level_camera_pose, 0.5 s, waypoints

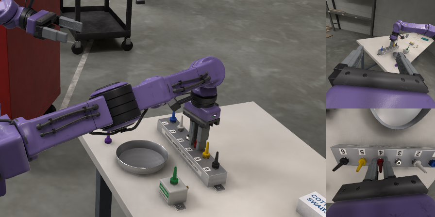R 156 765 1263, 0 100 0, -61 0 79, 19. L -229 578 1538, 95 10 -29, -29 0 -96, 94. Camera 819, 4 47 88, 100 -8 0
R539691566500600500439500579019 L443644635595510471471500404094

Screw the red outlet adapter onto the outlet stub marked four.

R539691566500600500403500526034
